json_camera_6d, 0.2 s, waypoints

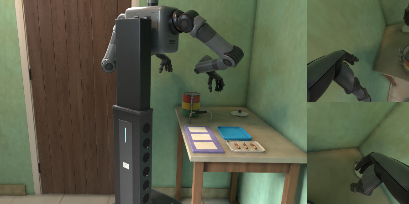R 418 -86 1802, -1 97 23, 84 -11 52, 40, tips 17 19 123, 26 75 124, 6 75 124, -15 75 121. L 87 -226 1893, -2 97 24, -63 17 -76, 96, tips 17 13 122, 29 -106 123, 6 -107 125, -18 -107 121. Base. Camera 1343, 2 -97 -24
{"right": {"position": [0.418, -0.086, 1.802], "rotation": [-0.535, -0.198, 0.821, 0.845, -0.112, 0.523], "gripper": 0.040, "thumb": [0.017, 0.019, 0.123], "index": [0.026, 0.075, 0.124], "middle": [0.006, 0.075, 0.124], "ring": [-0.015, 0.075, 0.121]}, "left": {"position": [0.087, -0.226, 1.893], "rotation": [0.775, 0.166, -0.610, -0.632, 0.171, -0.756], "gripper": 0.096, "thumb": [0.017, 0.013, 0.122], "index": [0.029, -0.106, 0.123], "middle": [0.006, -0.107, 0.125], "ring": [-0.018, -0.107, 0.121]}, "base": [0.000, 0.000, 0.000]}

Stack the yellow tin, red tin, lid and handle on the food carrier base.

{"right": {"position": [0.463, -0.067, 1.808], "rotation": [-0.607, -0.187, 0.773, 0.795, -0.130, 0.593], "gripper": 0.040, "thumb": [0.017, 0.019, 0.123], "index": [0.026, 0.075, 0.124], "middle": [0.006, 0.075, 0.124], "ring": [-0.015, 0.075, 0.121]}, "left": {"position": [0.087, -0.226, 1.893], "rotation": [0.775, 0.166, -0.610, -0.632, 0.171, -0.756], "gripper": 0.096, "thumb": [0.017, 0.013, 0.122], "index": [0.029, -0.106, 0.123], "middle": [0.006, -0.107, 0.125], "ring": [-0.018, -0.107, 0.121]}, "base": [0.000, 0.000, 0.000]}
